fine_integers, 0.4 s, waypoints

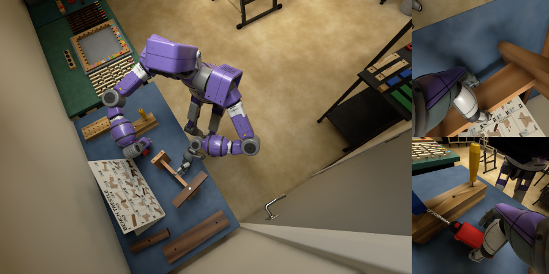R 449 -174 863, 20 -35 -92, -97 8 -24, 66, tips 15 6 125, 21 87 126, 4 88 125, -12 88 122. L 490 127 892, 97 -25 -1, 0 -2 100, 63, tips 15 -10 124, 21 -88 126, 4 -88 126, -13 -88 122. Base. Camera 585 457 2111, -29 -23 -93, -50 87 -6
44924,-17387,86318,19789,-22436,6139,6601,1479,611,12476,2111,8672,12575,377,8752,12531,-1230,8804,12155,49033,12731,89183,13367,10109,10352,6301,1496,-975,12428,2129,-8770,12556,419,-8782,12553,-1256,-8784,12225,0,0,0

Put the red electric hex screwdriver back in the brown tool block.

45282,-18172,84232,19805,-22449,6150,6643,1493,578,12476,2116,8682,12576,378,8793,12533,-1236,8740,12155,49010,12730,89315,13352,10055,10407,4804,1760,-6175,10626,2046,-5345,11964,497,-6770,12198,-1149,-7972,12126,-2,8,1
